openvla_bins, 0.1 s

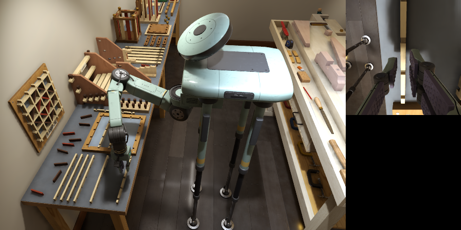R -244 268 1298, 1 73 68, -99 -7 9, 18. Base. Camera 1133, -1 -74 -68

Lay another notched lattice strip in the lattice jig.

128 130 130 128 128 128 39 128 128 128
